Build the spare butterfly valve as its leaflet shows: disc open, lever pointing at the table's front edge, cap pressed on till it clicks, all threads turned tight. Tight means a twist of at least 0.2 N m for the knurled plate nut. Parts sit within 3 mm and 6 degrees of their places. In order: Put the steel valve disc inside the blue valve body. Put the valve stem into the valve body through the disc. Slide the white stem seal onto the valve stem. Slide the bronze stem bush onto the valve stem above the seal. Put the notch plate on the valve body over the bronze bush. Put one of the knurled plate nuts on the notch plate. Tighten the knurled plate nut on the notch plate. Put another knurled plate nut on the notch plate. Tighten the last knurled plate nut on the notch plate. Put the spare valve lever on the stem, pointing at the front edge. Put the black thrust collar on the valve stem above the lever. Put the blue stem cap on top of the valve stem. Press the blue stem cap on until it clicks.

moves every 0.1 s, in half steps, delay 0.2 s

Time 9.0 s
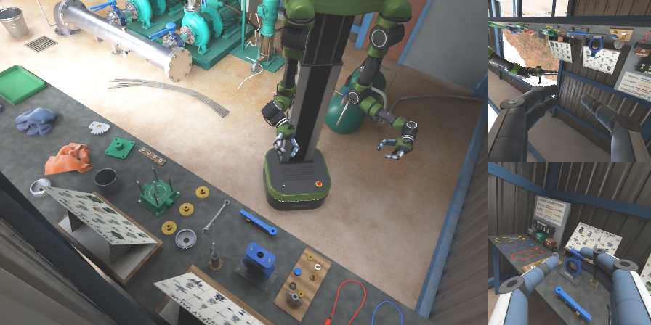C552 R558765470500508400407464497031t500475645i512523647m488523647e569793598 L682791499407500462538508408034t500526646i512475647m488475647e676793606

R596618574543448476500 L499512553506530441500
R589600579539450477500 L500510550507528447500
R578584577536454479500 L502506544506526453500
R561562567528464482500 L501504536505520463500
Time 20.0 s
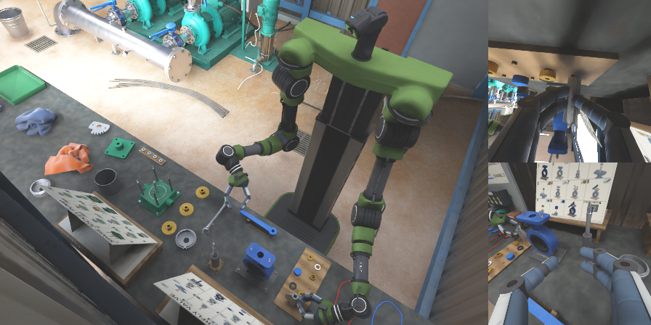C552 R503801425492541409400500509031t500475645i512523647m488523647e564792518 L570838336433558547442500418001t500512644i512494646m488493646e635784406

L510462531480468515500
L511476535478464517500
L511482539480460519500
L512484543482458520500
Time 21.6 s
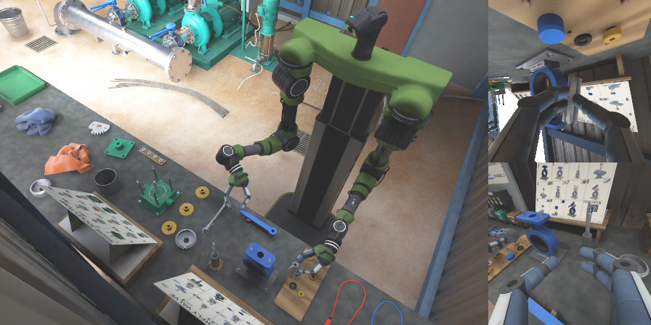C552 R503801425492541409400500509031t500475645i512523647m488523647e564792518 L569824369414535463532479408001t500512644i512494646m488493646e661788471

L437510591523460503500t500475487m500523487
L430512580522458499500
L428512566524458497500
L428510552522456495500
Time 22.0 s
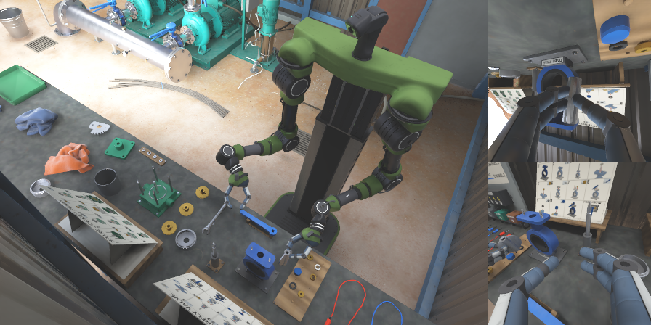C552 R503801425492541409400500509031t500475645i512523647m488523647e564792518 L560826383423537448553490416001t500512644i512494646m488493646e673787459

L431508541521456493500
L437506530521458491500
L444504521519460491500
L459502513513470492500
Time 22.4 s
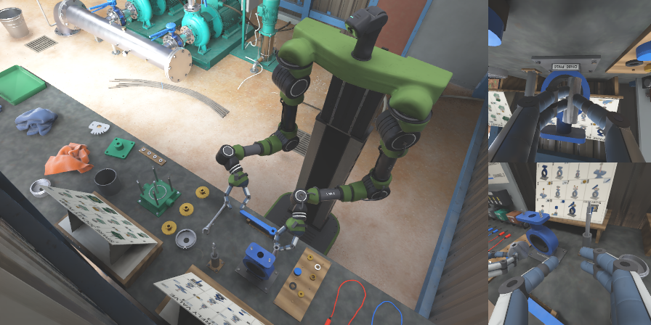C552 R503801425492541409400500509031t500475645i512523647m488523647e564792518 L550828391437545437569497428001t500512644i512494646m488493646e659791448

L477500509507482495500
L491498505
hold
hold
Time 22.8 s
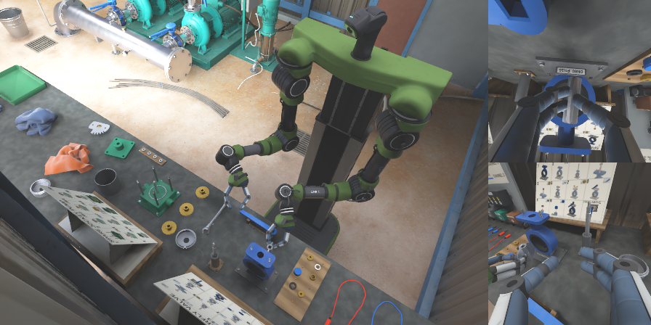C552 R502801425492541409400500509031t500475645i512523647m488523647e564792518 L543829393451553431582500442001t500512644i512494646m488493646e642793446

hold
hold
hold
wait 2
L504498499
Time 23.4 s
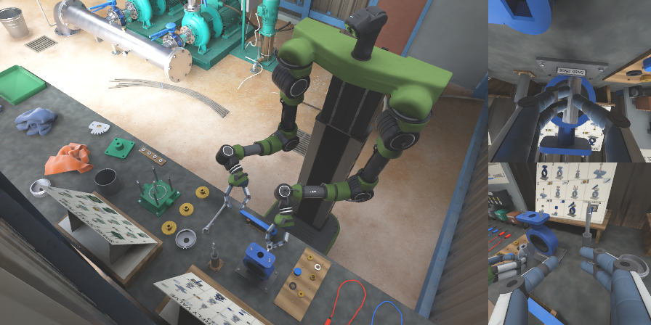C552 R503801425492541409400500509031t500475645i512523647m488523647e564792518 L542829393452554431582500443001t500512644i512494646m488493646e641793446

hold
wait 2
L499498494501506504500
L496498486503514506500
L493498481505522505500
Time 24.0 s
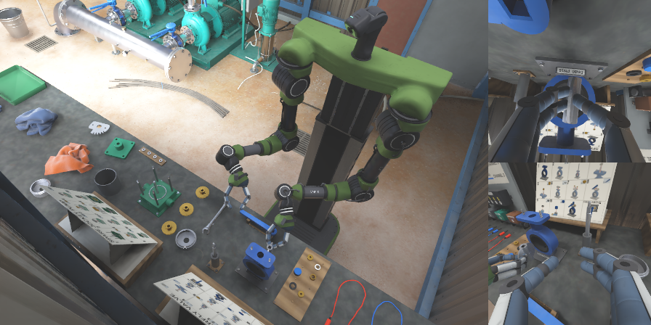C552 R503801425492541409400500509031t500475645i512523647m488523647e564792518 L543829393452554431582500443001t500512644i512494646m488493646e641793446

L493498479505524505500
L491500479505522505500t500476488i500523487m500524486
L489500477503518506500
L487498477
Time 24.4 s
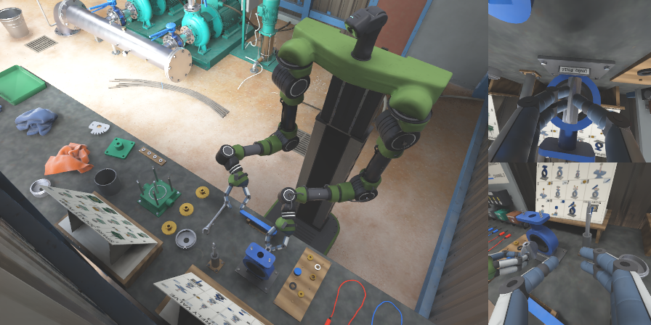C552 R503801425492541409400500509031t500475645i512523647m488523647e564792518 L541829391444554437576503435001t500512644i512494646m488493646e645793446

L485498478
L485498478
L485498478
L487496479
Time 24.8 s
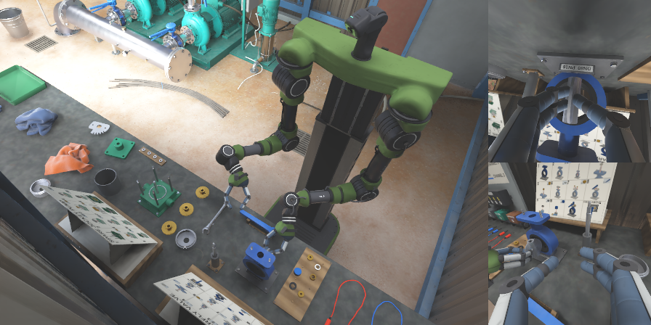C552 R503801425492541409400500509031t500475645i512523647m488523647e564792518 L538830386438554443571506429001t500512644i512494646m488493646e646793446

L487496479
hold
hold
hold
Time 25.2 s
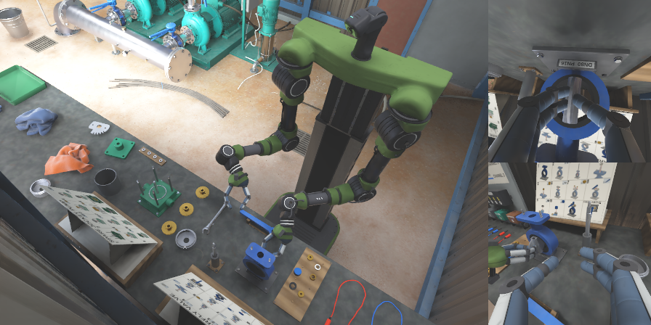C552 R503801425492541409400500509031t500475645i512523647m488523647e564792518 L536829383438554443571506429001t500512644i512494646m488493646e643793446

hold
L497498492
L492498485
L487498479
L485498480
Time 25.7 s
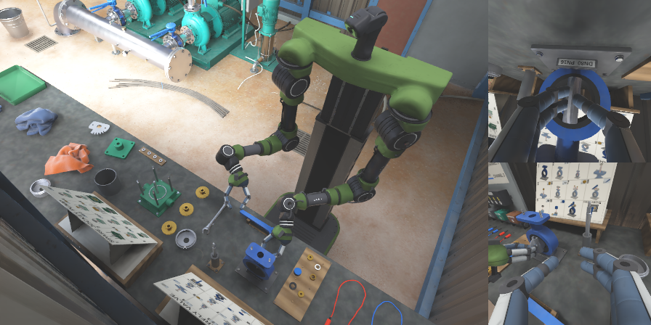C552 R503801425492541409400500509031t500475645i512523647m488523647e564792518 L536829382438554443571506429001t500512644i512494646m488493646e642793446

L488498481
L490498483
hold
hold
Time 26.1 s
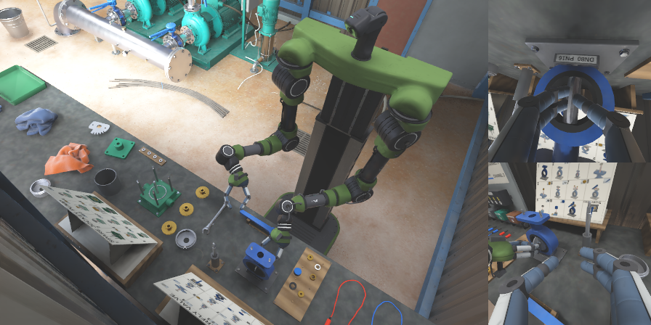C552 R503801425492541409400500509031t500475645i512523647m488523647e564792518 L533830379438554443571506429001t500512644i512494646m488493646e638793445

hold
hold
R496500484492508503500 L502500502500500500500t500482491i500517491m500519490
R491500465487518506500 Lt500494497i500506497m500507497
